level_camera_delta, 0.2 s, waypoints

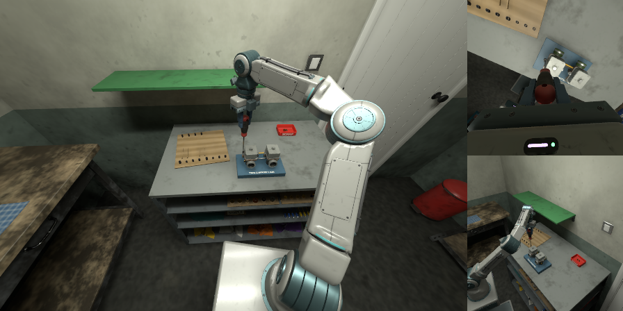R 46 379 557, 1 100 -2, 82 0 57, 31. Camera 672, 0 72 69, 100 0 0

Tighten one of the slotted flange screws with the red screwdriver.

R503501495500500500492
